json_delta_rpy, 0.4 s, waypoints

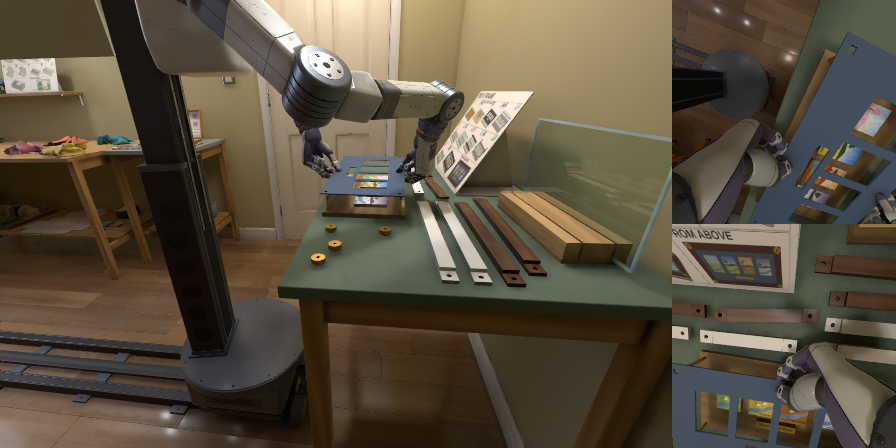R 529 -67 869, -56 67 -50, 44 -27 -86, 0, tips 14 43 124, 24 56 125, 6 54 126, -10 43 56, -22 42 51. L 351 -20 870, 64 -59 -49, 37 -33 87, 0, tips 15 -43 124, 23 -55 125, 7 -55 126, -10 -43 56, -22 -42 51. Base. Camera 299 -889 1078, 5 92 -40, 100 -6 -3

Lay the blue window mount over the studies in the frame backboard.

{"right": {"position": {"x": 0.0, "y": -0.7, "z": -0.7}, "rotation": {"roll": -2.1, "pitch": -0.1, "yaw": 0.5}, "thumb": {"thumb_x": 2.4, "thumb_y": 36.8, "thumb_z": -21.9}, "index": {"index_x": -4.9, "index_y": -21.7, "index_z": -11.2}, "middle": {"middle_x": -2.0, "middle_y": -25.0, "middle_z": -17.1}, "ring": {"ring_x": -0.3, "ring_y": -0.5, "ring_z": -0.3}, "little": {"little_x": 0.4, "little_y": 0.0, "little_z": 0.0}}, "left": {"position": {"x": 0.5, "y": -1.7, "z": -0.9}, "rotation": {"roll": -1.9, "pitch": 0.2, "yaw": 0.5}, "thumb": {"thumb_x": 6.6, "thumb_y": -39.2, "thumb_z": -24.1}, "index": {"index_x": -4.2, "index_y": 20.8, "index_z": -10.1}, "middle": {"middle_x": -2.9, "middle_y": 25.7, "middle_z": -17.4}, "ring": {"ring_x": -0.3, "ring_y": 0.6, "ring_z": 0.3}, "little": {"little_x": 0.4, "little_y": 0.0, "little_z": -0.1}}, "base": {"forward": 0.1, "left": 0.0, "turn_left": 0.0}}
